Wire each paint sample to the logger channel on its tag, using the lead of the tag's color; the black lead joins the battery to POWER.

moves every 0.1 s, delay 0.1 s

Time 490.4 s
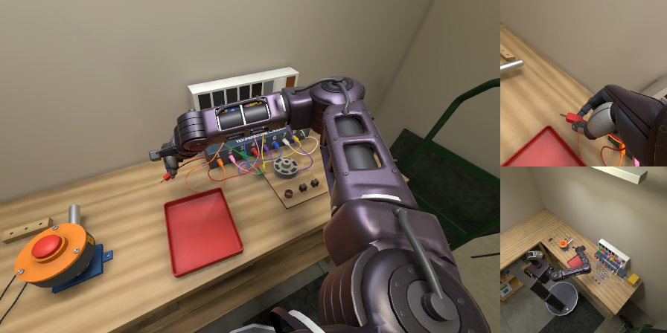C545 R451599343480597486441500581002t515528604i515548606m506538553r491536547l482535543e545546337 E463546

hold
R511493507499505501500
R521486517498511502500
R531483525496518503500
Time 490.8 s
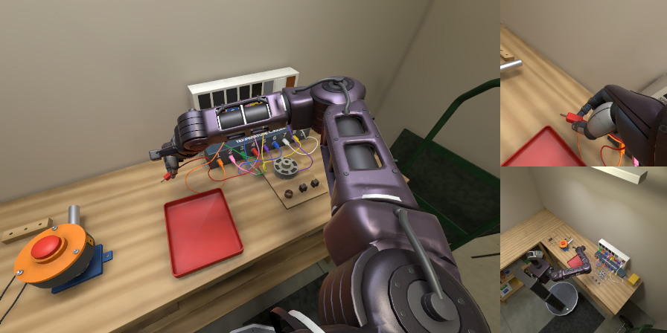C545 R452598344480597486443500582002t515528604i515548606m506538553r491536547l482535543e547546336 E463546

R537485530495522503500
R540491531495524503500e516493496
R541496531496525504500
R541499531496526505500
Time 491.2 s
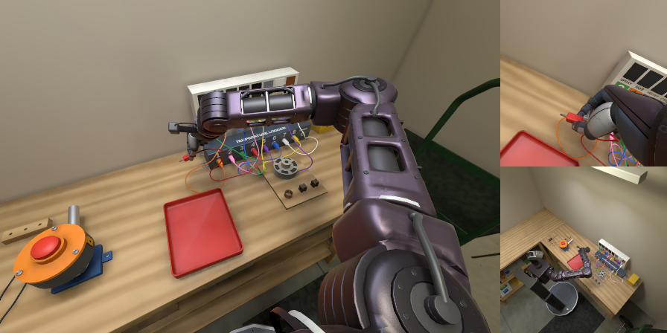C545 R466592355471595487469504595002t515528604i515548606m506538553r491536547l482535543e558545334 E463546

R540501530496525505500
R540502530497525505500
R540502530497525505500
R540502530498526506500
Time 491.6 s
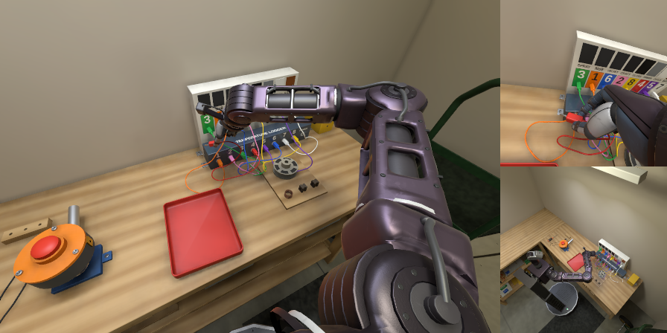C545 R482591367461592495504508600002t515528604i515548606m506538553r491536547l482535543e568547330 E463546

R539502529498526506500e506498497
R538502529499525506500e503495498
R538501529500525505500e502497499
R539502529500525505500
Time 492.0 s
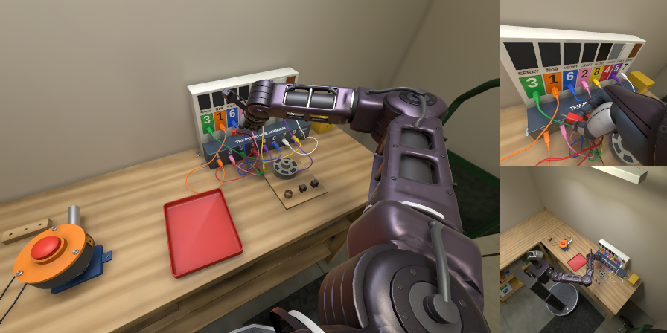C545 R497591380453588508539513591002t515528604i515548606m506538553r491536547l482535543e574548327 E463546

R539502529500526506500
R538503529501525506500
R536504531502525506500
R533508535502524505500
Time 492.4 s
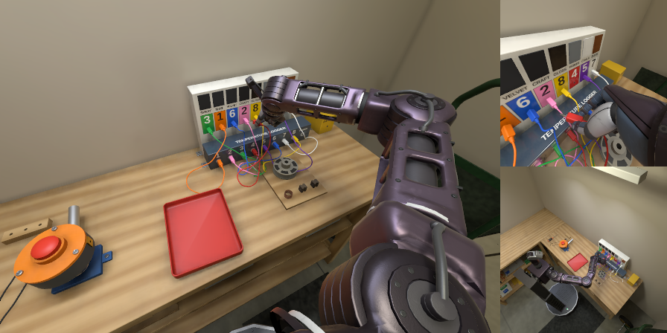C545 R513591392452584526568517571002t515528604i515548606m506538553r491536547l482535543e576549326 E463546

R528513538502523504500
R518518536502517503500
R508520532502511502500e475501513
R500519523501505501500
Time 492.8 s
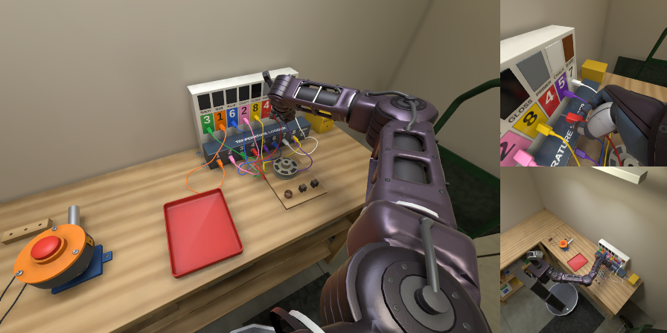C545 R525595407458580543586520547002t515528604i515548606m506538553r491536547l482535543e571551329 E463546

R496516515
R497511508
R499505504500500500500
hold
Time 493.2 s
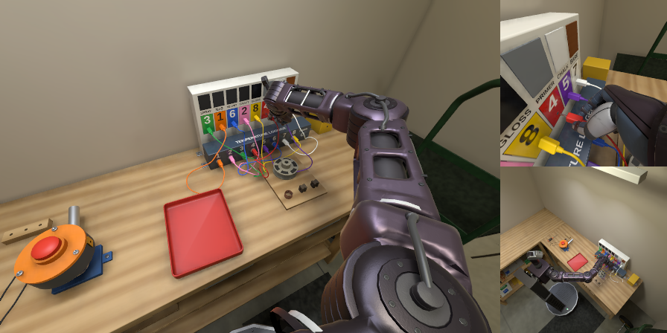C545 R524601414459579545588520544002t515528604i515548606m506538553r491536547l482535543e564553332 E463546

hold
hold
hold
hold
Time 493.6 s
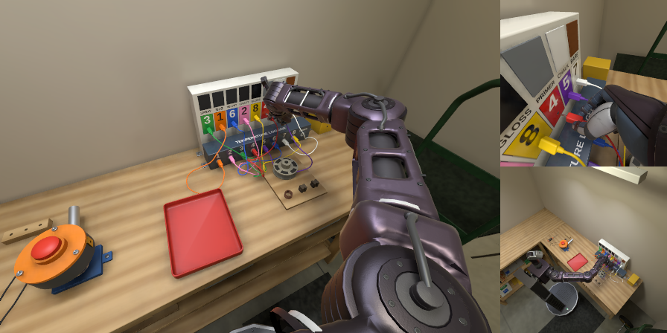C545 R524602414459579545588520544002t515528604i515548606m506538553r491536547l482535543e564553332 E463546

R500502503
R500503503
hold
hold
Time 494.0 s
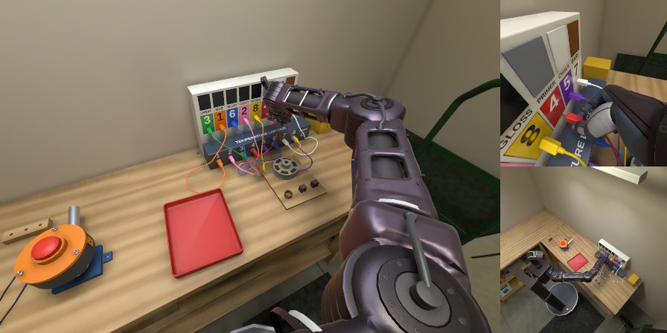C545 R524602414459579545588520544002t515528604i515548606m506538553r491536547l482535543e563553332 E463546

hold
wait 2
R501502502498501499500
R501503503496502499500
R500502504497502499500
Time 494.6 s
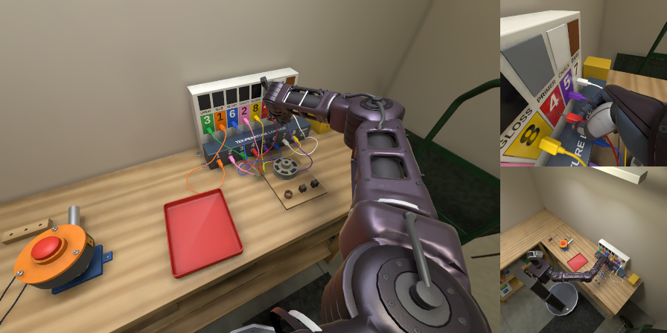C545 R524602414460580545588520543002t515528604i515548606m506538553r491536547l482535543e563553332 E463546

R500502504
R500502504
R500502504
R500502504
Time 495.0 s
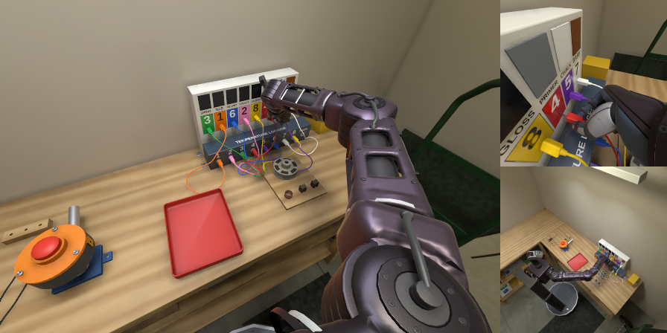C545 R524602415461581544589520541002t515528604i515548606m506538553r491536547l482535543e560554333 E463546

R500501504
R500501503
hold
hold
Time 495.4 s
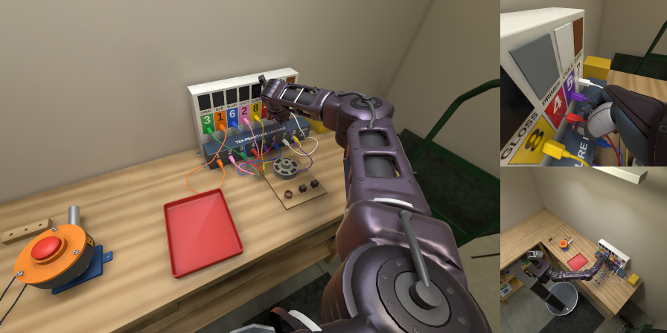C545 R523602416461581544589520541002t515528604i515548606m506538553r491536547l482535543e559554333 E463546

R496501506
R493501509t504528487i504472485
R492501509t506534481i506467479
R493501508i507466479
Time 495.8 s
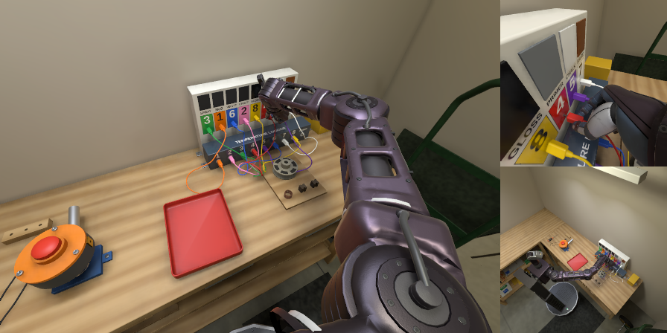C545 R522602417462581544589520541001t515529604i514548606m506538553r491536547l482535543e557554334 E463546

hold
Ri508466479
hold
hold
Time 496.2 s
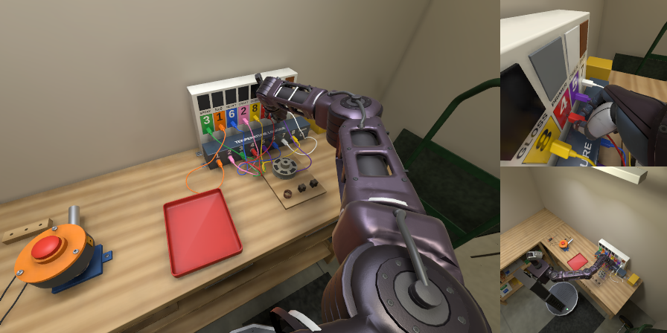C545 R521602418462582544589520540001t514530604i513549606m506538553r491536547l482535543e555554335 E463546

R498502505
R500502503
R501502502
R501502502
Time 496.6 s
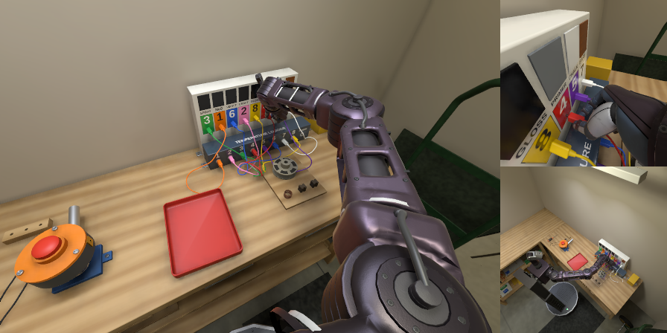C545 R521602418462581544589520541001t515530604i513549606m506538553r491536547l482535543e556554335 E463546

Rt504532482i508465478
hold
hold
R500502502t502517493i504480491
R500501501t501500500i500499500
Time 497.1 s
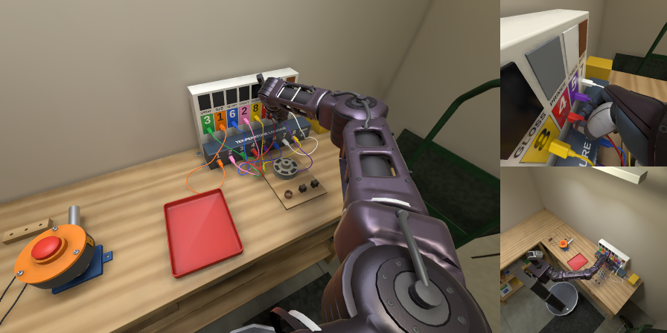C545 R522602417462581544589520541001t515530604i513549606m506538553r491536547l482535543e557554334 E463546

R501501501t500498500i500502500
R501501501t500496500i500504500
R502502499t500495500i500505499m500500502r500500501l500500501
R504503497t499496500m500500503r500499504l500499503
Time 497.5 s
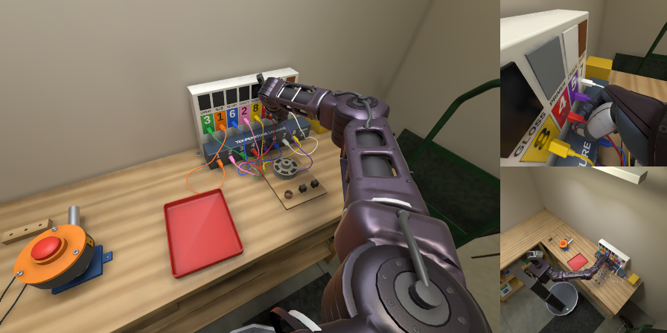C545 R522602417461581544589520541006t515527604i513553606m506538553r491536547l482535543e558554334 E463546

R506503495t498498500i499502499m500500504r500499503l500499502
R506504495i499500500m500499506r500499505l501499504
Ri500499500r500499504l500500503
Rm500500504r500499504
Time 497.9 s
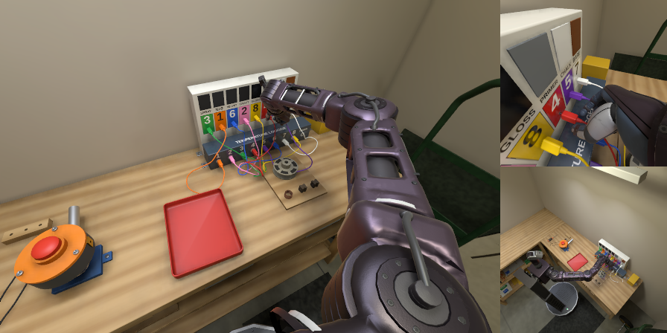C545 R523602415461581544589520541010t513524604i512556605m506537559r491534552l482534547e561554333 E463546

Rr500500502l500500501
hold
Rm499500501l501500501
R501501501t499503500i500495500l501499502
R500501501
R500501501t500503501i501495500
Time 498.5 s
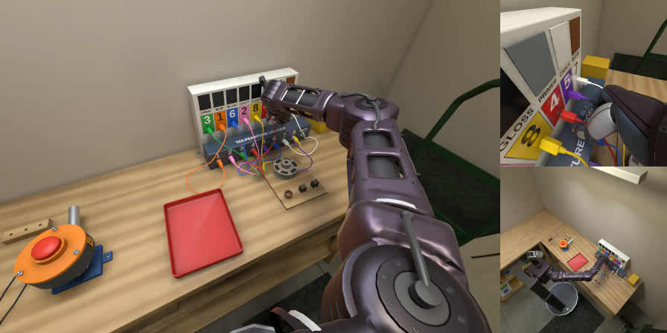C545 R524602414461581544589520541007t513525604i513553605m505537562r491534555l482533550e561554333 E463546

Rt500503501i500495500
Rt500504500i500495500
Rt500506500i500495500
Rt500506500i501494500
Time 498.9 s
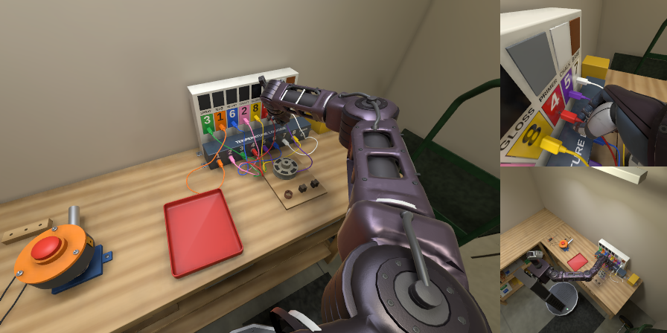C545 R523602414461581544589520541000t512529605i513547606m505537562r491534555l482533550e561554333 E463546

Rt500502500i500497499
R499502504t501507497i502491496m500500499l500500499
R495502507t502517494i503482493m501500497r500500497l500500498
R492501508t503522491i504479490
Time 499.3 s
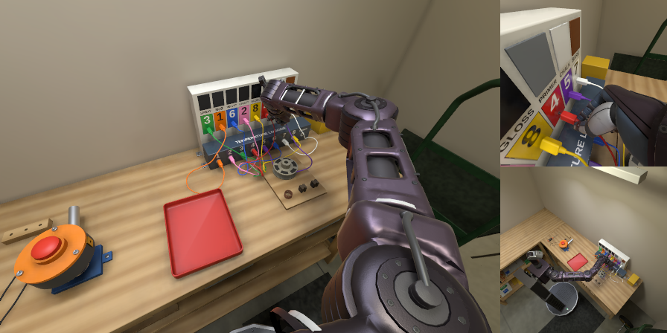C545 R523602415462581544589520541000t512530605i514544606m505537562r491534555l482533550e561554333 E463546

R489501509t503522492m500500497l501500498
R489502510m500500497r500500498l501501498
Ri504478490r500500498
Rm500500497r500500498l500500498
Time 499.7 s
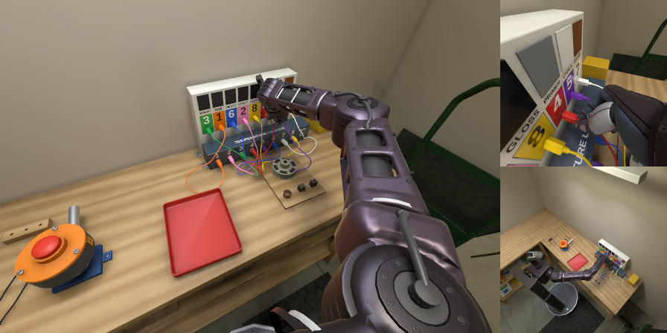C545 R521602416462582544590520540000t511534604i513547606m505537557r491534552l482533547e557554335 E463546

hold
Rm500500498r500500498l500500498
Rm500500498r500501498
hold
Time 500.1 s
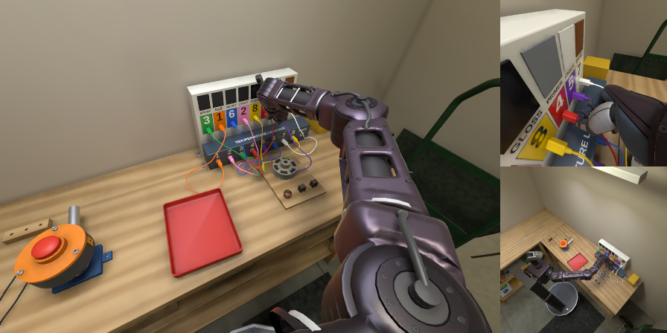C545 R521602416462582544590520540000t511535604i513548607m505537555r492534550l482533545e557554335 E463546

Rm500501498r500501498l500501499
R496503505
R499503503
R500503503
R500503502
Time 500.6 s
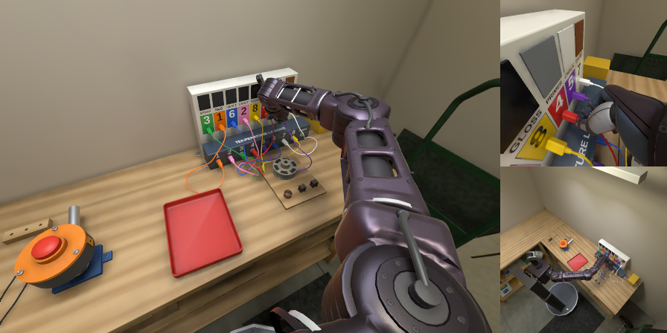C545 R522602416462581544589520540000t512535604i513548607m505538553r492535548l482534544e558554334 E463546

hold
hold
R500502501t502517493r500501500l500501499e500492501
R501501500t502511495i503484493m500499502r500500501l500500501
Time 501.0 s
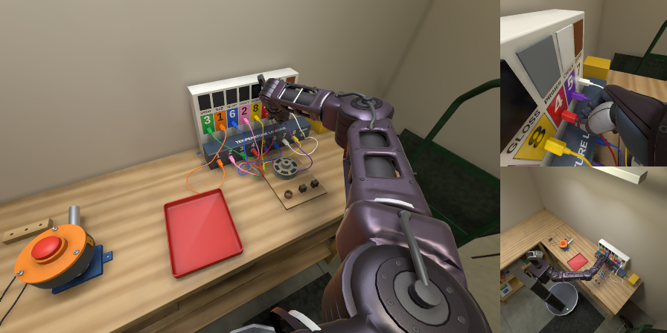C545 R523602416462581544589520541000t512534604i514547606m505538553r492535547l482534544e559554334 E463546

Rt501499499i500498498m500498506r500499503l501498502
Rt500491500i497508499m500499506r500499507l501498506
Rt498490500i496510499m500499506r500499506
R500503501i498509499m500500505
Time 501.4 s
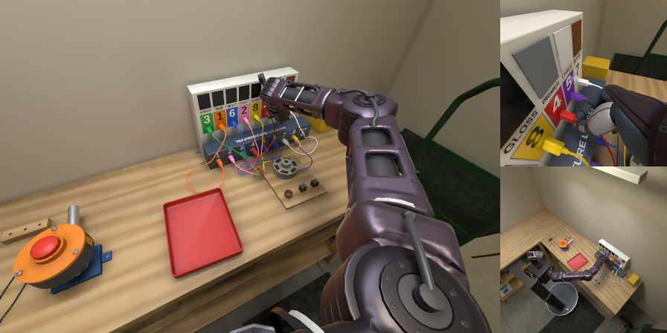C545 R523601415461581544589520541000t514531604i515548606m505536558r492534551l482533546e560552333 E463546

R502503500i498504500m500500502r500500502
R504504499t500499500i499500500m500501501l500500501
R503504500
R502504502m500500501
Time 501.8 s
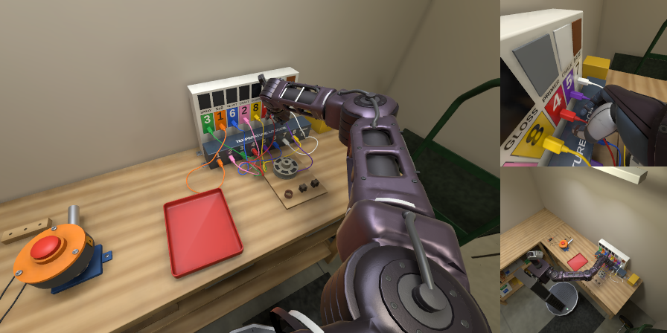C545 R523601415461581544589520541010t512523604i513556605m505536561r492534555l482533550e561552333 E463546

hold
hold
R501502502
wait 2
Rt500503500i500498500
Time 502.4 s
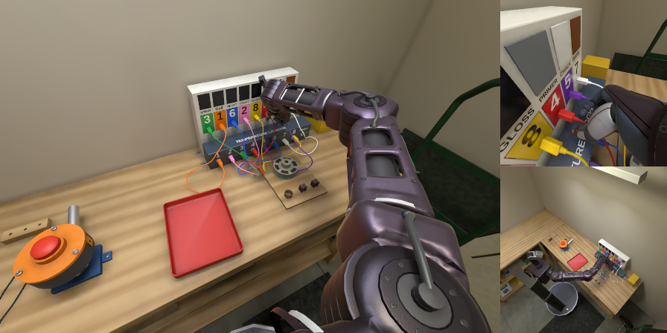C545 R523602415461581544589520541010t512523604i513555605m505536562r492534555l482533550e561553333 E463546

R501501501t501509498i501492498m500500498r500500499l500500499
R501501500t500504499i500497499m500501500r499500500l501500500
Rt500498501i500502501m500500501r500500501l501500500
R501502503r500500501
R500502505
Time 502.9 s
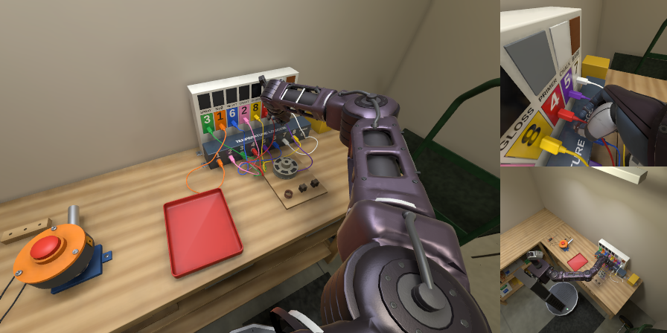C545 R523602414461581544589520541004t513528604i513552605m506537562r491534555l483533550e561553333 E463546

R499502505t500499500
R500502504
hold
hold
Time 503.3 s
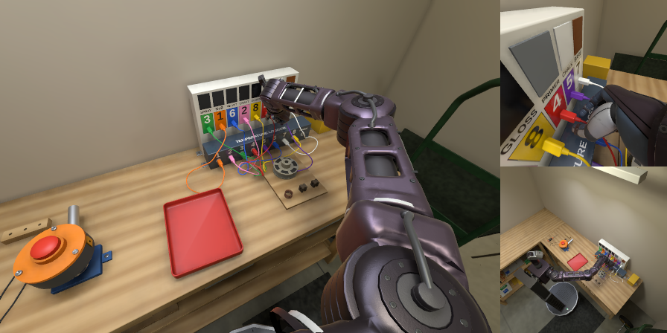C545 R523602416461581544589520541008t513525605i513555606m506536563r492534556l483533550e560553333 E463546

hold
R500501502t500506500i500494500
R500501501
Rt500506500i501493500
Rt500505500i501493500
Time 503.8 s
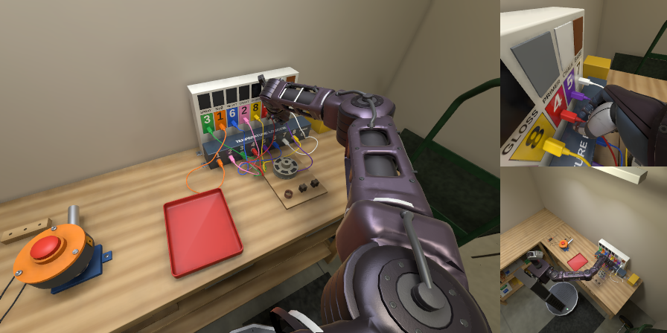C545 R523602415461581544589520541001t513529605i513550606m506536563r492534556l483533550e560553333 E463546

Rt500505500i501493499
Rt500503499i500495499
Rt501509496i502491496m500500498r500500498l500500499
R500502503t501517494i503482493m500500497l500500498
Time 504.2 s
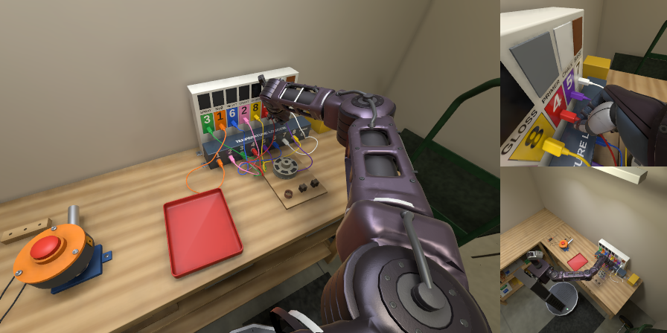C545 R523602415461581544589520541000t513531605i513547606m506536563r492534556l483533550e560553333 E463546

R497501506t502519493i504480492r500500497
R493501508t502519492i503479491m500500497l500500498
R490501509t503519492m500500497r500500498l501500498
R490501510r500500498
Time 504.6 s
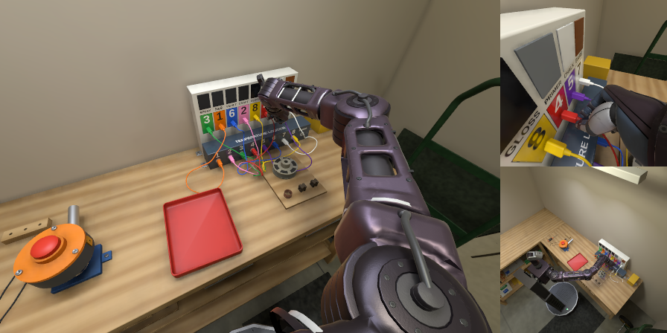C545 R522602417462581544589520540000t510534604i513546606m506536559r492534553l482533547e557553335 E463546

R490501509m500500497r500500498l500500498
R491502509r500500498l500500498
hold
Rm500500498r500500498l500501498
hold
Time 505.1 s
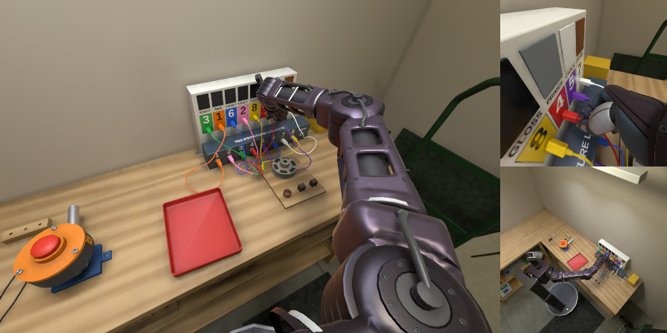C545 R521602418463582544590520540000t510535604i513547606m506536555r492534550l482533545e555554336 E463546

hold
R489502510m500501499r500501499l500501499
R488501512
R488501512
R489502511
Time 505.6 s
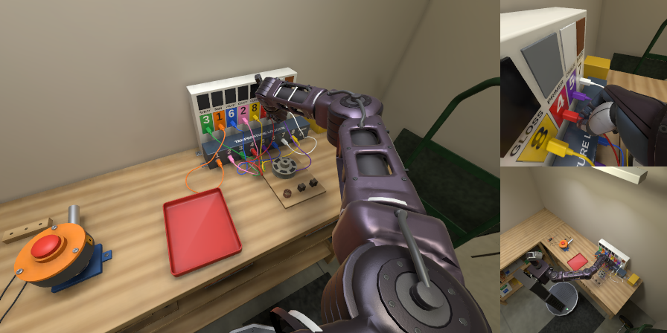C545 R521602418463582543590520539000t509535604i513548607m506537553r492534548l482535543e554554336 E463546

R494502507r499501499
R499502504
R501502502
R501502502
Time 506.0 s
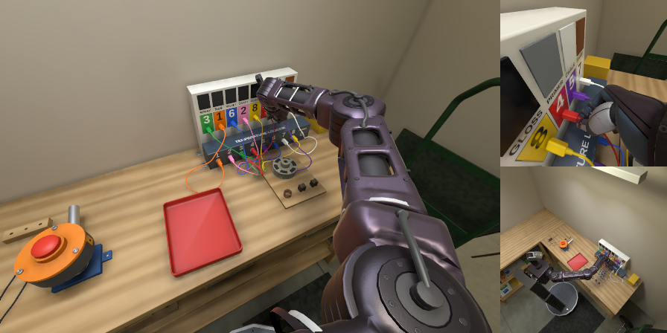C545 R522602417462582544590520540000t510535604i513548607m506537553r491535547l482535543e556553335 E463546

hold
hold
Rr500501500
Rt503510496i503485494m500500502r500500501l500500501
Rt502497499i500499498m500500505r500499503l501499505
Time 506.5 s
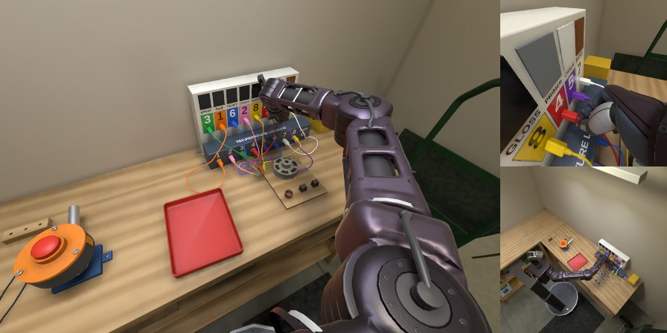C545 R523602416462581544589520540000t511535604i513547606m506537553r491535547l482535543e559553334 E463546

Rt501489500i499509499m500501506r500498506l500499504
Rt501488500i498511499m500500505r500499504l500499505
R500501502t501490501i499511499
Rt501496501i500505500r500500502l501499502
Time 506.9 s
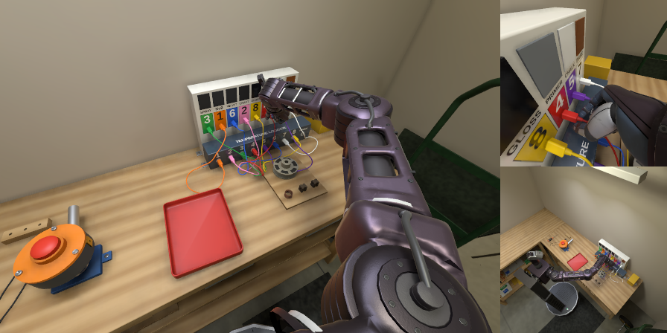C545 R522602416461581544589520541007t512525604i513553605m506538559r491534552l482534548e559553334 E463546

Rt500499500i500501500m500500501
Rm500500501r500500502
Ri500499500l500500501
R502500500m500500501r500500501
